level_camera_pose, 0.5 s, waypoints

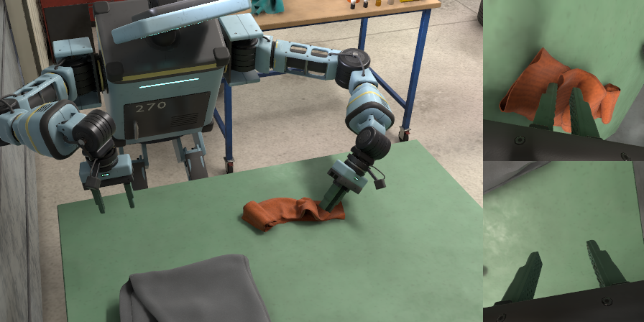R -292 917 1091, 11 99 1, -98 11 -15, 58. L 227 1066 1261, -58 73 -37, -62 -69 -38, 18. Base. Camera 1091, 0 59 81, 100 0 0
R427729523511599501402511485058 L557766565442573463438431462018 B500500500

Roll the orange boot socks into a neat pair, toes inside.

L554766564440570461440429463018
